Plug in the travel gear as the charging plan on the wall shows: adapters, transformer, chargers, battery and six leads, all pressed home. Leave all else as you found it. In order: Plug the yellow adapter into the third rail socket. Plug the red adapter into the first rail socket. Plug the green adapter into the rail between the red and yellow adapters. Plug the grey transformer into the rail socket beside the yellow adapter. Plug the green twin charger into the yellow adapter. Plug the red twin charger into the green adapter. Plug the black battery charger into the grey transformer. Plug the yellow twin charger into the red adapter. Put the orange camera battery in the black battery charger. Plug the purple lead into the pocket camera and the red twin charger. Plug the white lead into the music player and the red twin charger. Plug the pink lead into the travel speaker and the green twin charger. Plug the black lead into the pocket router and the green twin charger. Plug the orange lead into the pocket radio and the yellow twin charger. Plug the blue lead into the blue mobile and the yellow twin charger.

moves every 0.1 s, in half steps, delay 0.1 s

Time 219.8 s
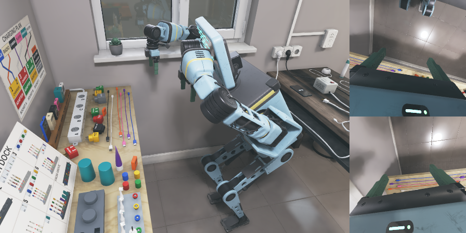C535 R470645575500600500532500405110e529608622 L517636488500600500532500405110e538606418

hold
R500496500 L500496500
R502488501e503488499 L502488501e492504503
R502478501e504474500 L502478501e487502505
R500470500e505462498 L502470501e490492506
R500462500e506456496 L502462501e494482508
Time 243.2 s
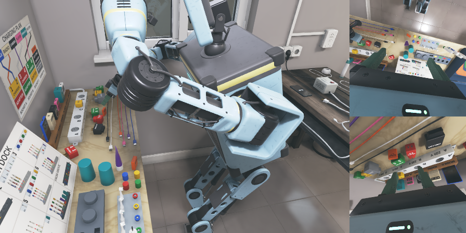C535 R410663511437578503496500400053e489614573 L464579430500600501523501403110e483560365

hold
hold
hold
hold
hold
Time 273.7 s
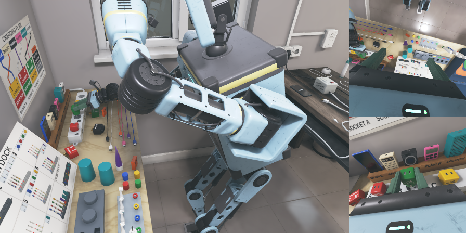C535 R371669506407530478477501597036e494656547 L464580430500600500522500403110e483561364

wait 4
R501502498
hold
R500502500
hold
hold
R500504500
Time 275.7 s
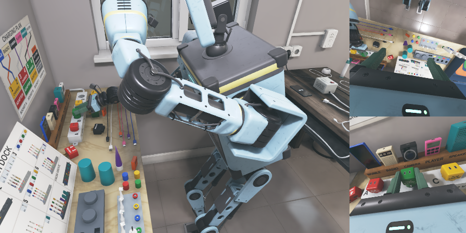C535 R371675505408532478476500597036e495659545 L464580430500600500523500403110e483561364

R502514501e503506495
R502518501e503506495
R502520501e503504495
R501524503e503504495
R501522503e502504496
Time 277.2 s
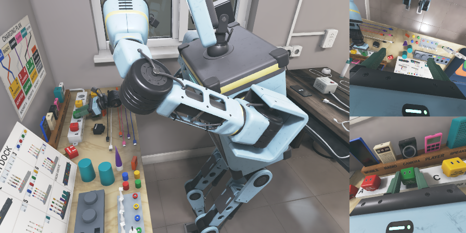C535 R371678505407529478477500597036e496663539 L465580430500600501522501403110e483561364

hold
R495506502500500500500 L492502503
hold
hold
R496506503500500500500
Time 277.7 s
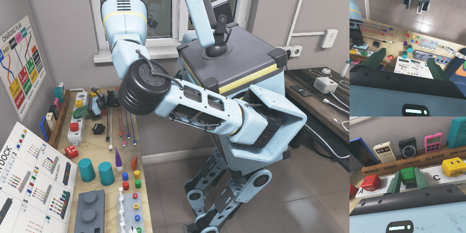C535 R371678505407529478477500597036e497664538 L464580430500600500522500403110e483561364

hold
hold
R497502501500500500500
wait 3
R500500500500500500500
hold
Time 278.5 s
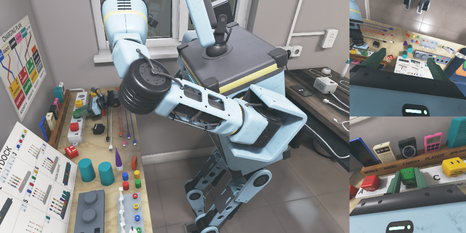C535 R371678505407530478477500597036e497664538 L464580430500600500522500403110e483561364

hold
hold
R500500500500500500513
hold
hold
hold
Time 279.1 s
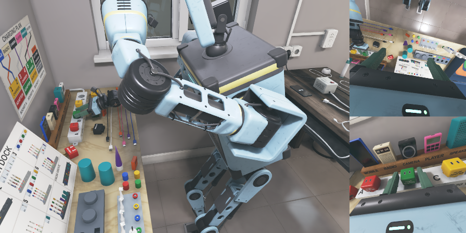C535 R371678505407530478477500597049e497664538 L464580430500600500522500403110e483561364

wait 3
R502500501
R505496503499498502500
R510490507496500500500e512508497
R518484513487504496500e519512493
R523480522473510487500
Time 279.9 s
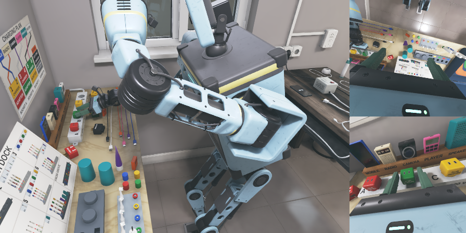C535 R373676507407530478478505597049e500665538 L464580430500600500522500403110e483561364

R524480534456518481500
R522488542440526473500
R519496549427530467500
R517498553420536464500e502508487 L500500500
R516502554420540464500e495506487
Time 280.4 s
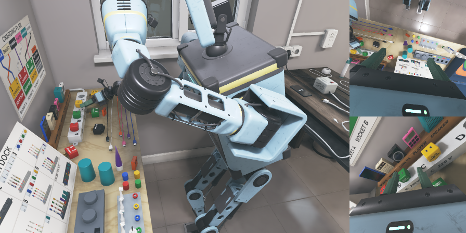C535 R379673519411542479510560579049e503668535 L464580430500600500522500403110e483561364

R516502554420542464500
R518502555423544463500
R518502555424548463500
R517504557426552464515
R516504554427554463500
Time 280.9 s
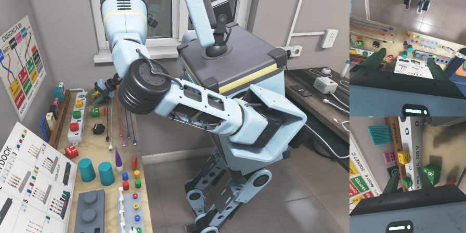C535 R383674534419556480556583507057e498669528 L464580430500600500522500403110e483561364

R516504554429556463500
R517504557432558462500
R518506555433560463500e466484497
R518504555437562465500e480480524
R519506558440564464500e493476546
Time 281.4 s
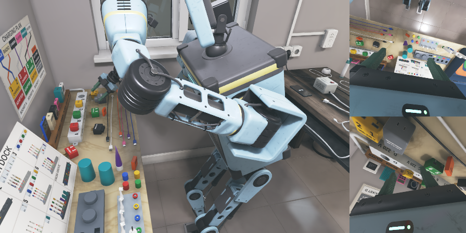C535 R389675550432570481556534425064e490666527 L464580430500600500522500403110e483561364

R517504557447558468500e493476546
R517506553457548475500
R515506543471534482500
R509502531485520490500
R504500520493508497500
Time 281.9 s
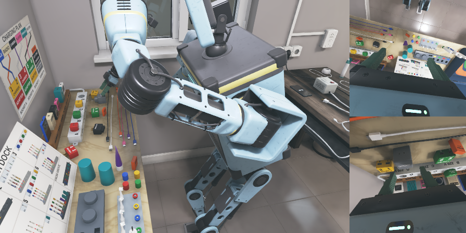C535 R392676561438576481531501405064e487661534 L464580430500600500522500403110e483561364

R502502510498502499500
hold
hold
hold
R499510497
R495520497
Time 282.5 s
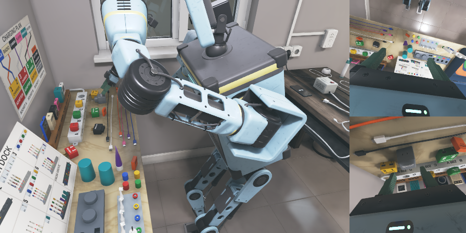C535 R392677562438576481530500405064e488661534 L464580430500600500522500403110e483561364

R491534496
R489542495e507502503
R491544496e513502511
R492536498500500500500e509500509
R495530497
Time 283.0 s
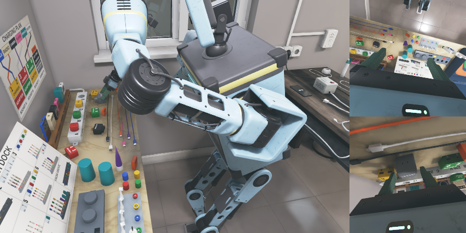C535 R390687561438576481530500405064e489661535 L464580430500600500522500403110e483561364

R495522497
R496516498
R498510499
hold
R500502500
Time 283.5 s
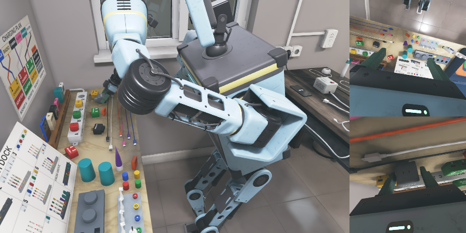C535 R389691561439576480530500405064e489662535 L464580430500600500522500403110e483561364

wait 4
R502498501
hold
hold
R499500502
hold
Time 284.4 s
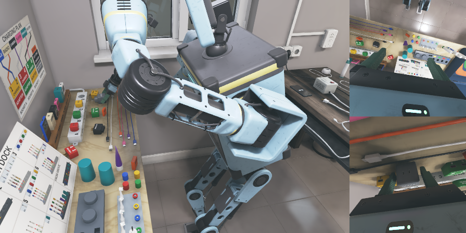C535 R389691561439576480530500405064e489662535 L464580430500600500522500403110e483561364

hold
R501500498500500500460
R500500500500500500460
R500500500500500500460
R500500500500500500460
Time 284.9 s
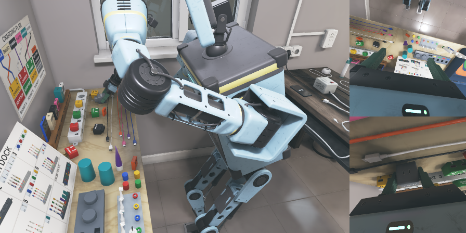C535 R389691561439576480530500405048e489662535 L464580430500600500522500403110e483561364

R500500500500500500490
R500500500500500500490
R502494501500500500490
R504484502
R506466501502500501500
R511450501504496502500
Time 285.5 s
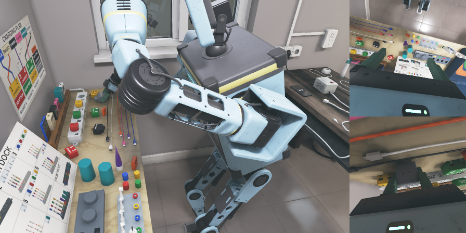C535 R390688561439577481530500405048e490662535 L464580430500600500522500403110e483561364

R514438498509488504500
R517432493519476507500
R515436483534460512500
R513446473547444518500e524500523
R507456468556434522500
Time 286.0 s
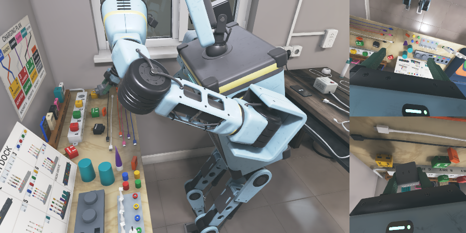C535 R394672558437576482555527421048e494661541 L464580430500600500522500403110e483561364

R495462469559430524500
R482468473562428523500
R468472478566428525500
R457478484566428525500
R450484489567430523500
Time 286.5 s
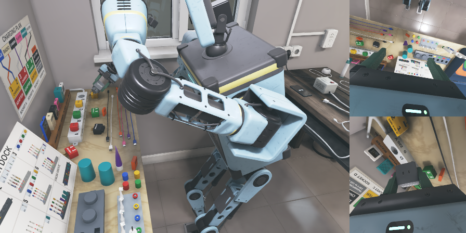C535 R388664551433572482573568498048e495654551 L464580430500600500522500403110e483561364

R445492498568430524500e473462523
R445496504568430524500e471464515
R446500510568432524500
R446504516570432525500
R447512519570434525500
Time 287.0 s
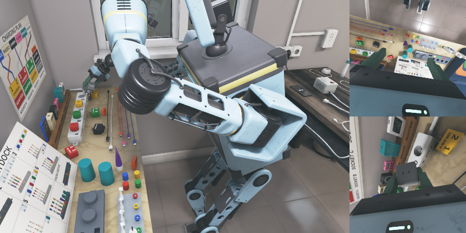C535 R373664552429568483532553578048e487644556 L464580430500600500522500403110e483561364

R448514521568438524500
R451516523563444521500
R454514522552454516500
R459512520539466512500
R468508516524480510500
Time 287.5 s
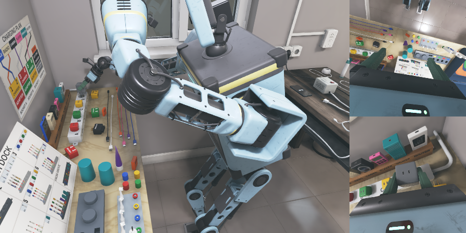C535 R360668557426565483483506598048e477636552 L464580430500600500522500403110e483561364

R480506508513490506500
R490502502
R497498501
hold
hold
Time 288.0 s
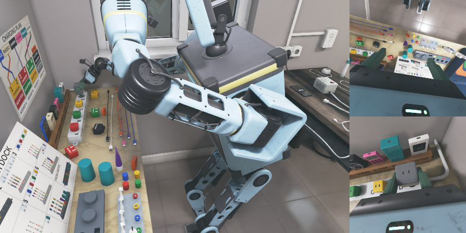C535 R357669558425564483478500598048e474635550 L464580430500600500522500403110e483561364

R502500501
R502506501
R502508501
R503510499
R504510502
R504510502
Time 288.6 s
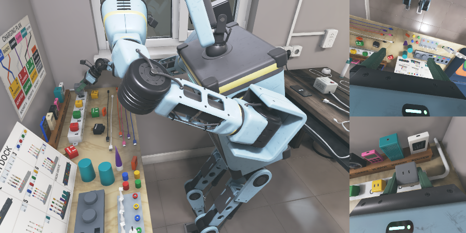C535 R358671559425564483478500598048e474636550 L464580430500600500522500403110e483561364

R502510501
R501510498
R501510498
R500510500
R500510500
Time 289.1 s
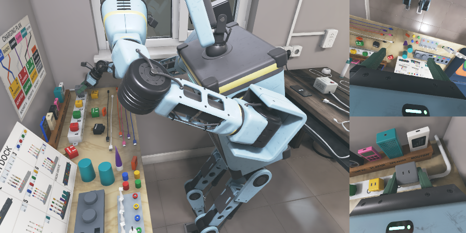C535 R358674559425564484478500598048e474637549 L464580430500600500522500403110e483561364

R500510500
R500512500
R500516500
R500518500
R500520500
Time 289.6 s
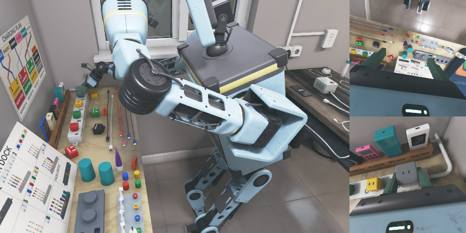C535 R358677559425564483478500598048e474637549 L465580430500600500522500403110e483561364

R500518500
R501522498
R500526500
R500530500
R500534500502500496500
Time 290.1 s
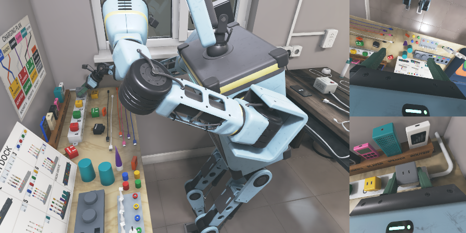C535 R358678559424563483478500598048e474637548 L465580430500600500522501403110e483561364

R499538497
R499540497502500496500
R501540498
R501544498
R501548498
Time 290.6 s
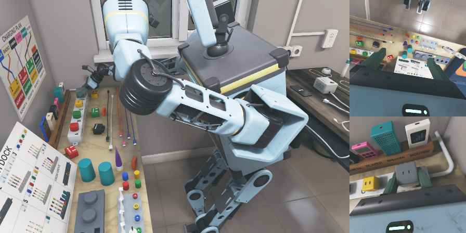C535 R358679559424563484478499598048e473638548 L465580430500600501522501403110e483561364

R496506503500500500500 L493502505
hold
hold
R496506503
L498500499
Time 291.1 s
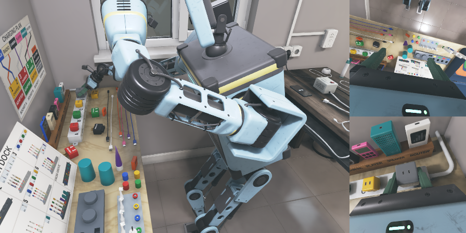C535 R358679559424563483478500598048e474638548 L465580430500600500523500403110e483561364

hold
R499502502500500500500
hold
hold
hold
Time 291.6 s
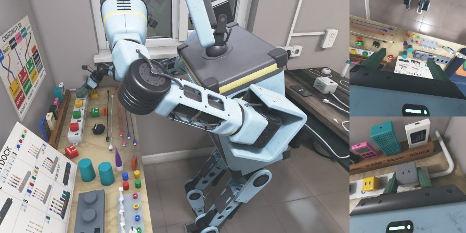C535 R358679559425563483478500598048e474638548 L464580430500600500522500403110e483561364

hold
R500500500
hold
hold
hold
R500498500
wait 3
R500500500500500500512
hold
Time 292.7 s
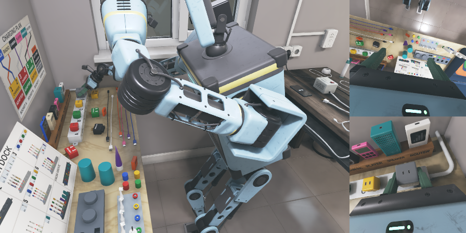C535 R358679559425563483478500598048e474638548 L464580430500600500522500403110e483561364

hold
hold
hold
hold
hold
R502496501
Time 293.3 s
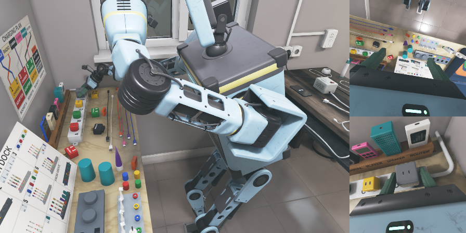C535 R358679559424563483478500598060e474638548 L464580430500600500522500403110e483561364

R504490502502500501500
R510478503504498502500
R515468501508494502500
R521464493519482502500
R528470484534470503500
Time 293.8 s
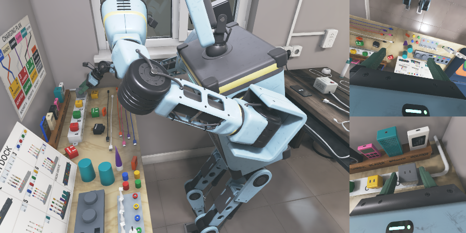C535 R361672559424563484472492596060e479637554 L464580430500600500522500403110e483561364

R529482476552454507500
R530494470565442509500
R532504466571434510500
R530506466573432511500
R530508466573430511500
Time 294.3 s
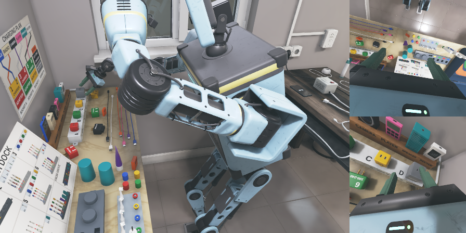C535 R370671550428567483433438540060e487634562 L464581430500600500522500403110e483561364

R533508465571430510500
R532508466571430510500
R530510466571428510510
R530510466571426510500
R533510465568426511500
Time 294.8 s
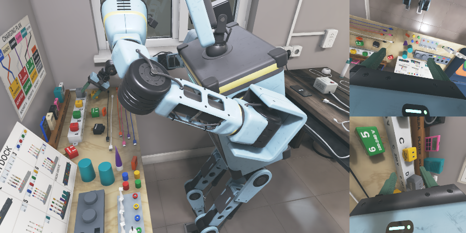C535 R379673541432572483444435449070e491628568 L464581430500600500522500403110e483561364

R532510466566426510500
R532510466568424511500
R532510466566424510500
R531512464562428510500
R530512466554436508500
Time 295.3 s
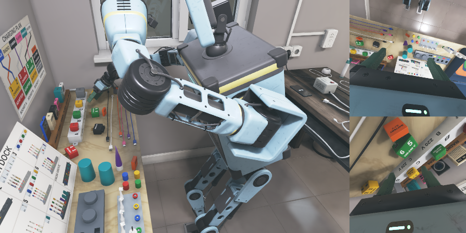C535 R386675533436575483498477403070e492622571 L464580430500600500522500403110e483561364

R528512469542450505500
R522510477527466504500
R515506483514482502500
R510504489506492501500
hold
